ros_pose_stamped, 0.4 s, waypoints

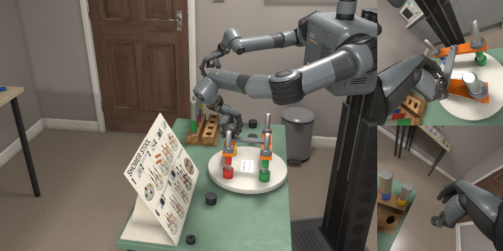R 430 -521 234, 0 -1 -100, 86 -51 0, 49, tips 17 14 124, 26 79 124, 6 80 125, -13 41 67. L 457 -3 178, 1 1 -100, 94 34 1, 41, tips 17 -18 123, 26 -75 125, 6 -76 125, -13 -40 66. Base. Camera 800 1314 916, -12 -88 -46, -99 15 -3
right_pose: {position: {x: 0.4303, y: -0.5214, z: 0.2339}, orientation: {x: 0.869, y: 0.495, z: -0.003, w: 0.002}}
right_gripper: {position: 0.0492}
right_thumb: {thumb_x: 0.0168, thumb_y: 0.0139, thumb_z: 0.1236}
right_index: {index_x: 0.0265, index_y: 0.0791, index_z: 0.1244}
right_middle: {middle_x: 0.0056, middle_y: 0.0802, middle_z: 0.1250}
right_ring: {ring_x: -0.0131, ring_y: 0.0405, ring_z: 0.0666}
left_pose: {position: {x: 0.4567, y: -0.0031, z: 0.1782}, orientation: {x: -0.576, y: -0.817, z: -0.008, w: 0.002}}
left_gripper: {position: 0.0413}
left_thumb: {thumb_x: 0.0166, thumb_y: -0.0178, thumb_z: 0.1233}
left_index: {index_x: 0.0261, index_y: -0.0753, index_z: 0.1246}
left_middle: {middle_x: 0.0056, middle_y: -0.0759, middle_z: 0.1249}
left_ring: {ring_x: -0.0131, ring_y: -0.0401, ring_z: 0.0659}
base: {forward: 0.0000, left: 0.0000, turn_left: 0.000}

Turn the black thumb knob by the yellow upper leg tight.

right_pose: {position: {x: 0.4300, y: -0.5214, z: 0.2338}, orientation: {x: 0.869, y: 0.494, z: -0.003, w: 0.002}}
right_gripper: {position: 0.0488}
right_thumb: {thumb_x: 0.0168, thumb_y: 0.0138, thumb_z: 0.1236}
right_index: {index_x: 0.0267, index_y: 0.0796, index_z: 0.1248}
right_middle: {middle_x: 0.0056, middle_y: 0.0800, middle_z: 0.1250}
right_ring: {ring_x: -0.0133, ring_y: 0.0406, ring_z: 0.0663}
left_pose: {position: {x: 0.4545, y: -0.0029, z: 0.1775}, orientation: {x: -0.189, y: -0.982, z: -0.003, w: 0.003}}
left_gripper: {position: 0.0419}
left_thumb: {thumb_x: 0.0165, thumb_y: -0.0180, thumb_z: 0.1233}
left_index: {index_x: 0.0257, index_y: -0.0755, index_z: 0.1246}
left_middle: {middle_x: 0.0056, middle_y: -0.0760, middle_z: 0.1249}
left_ring: {ring_x: -0.0131, ring_y: -0.0402, ring_z: 0.0667}
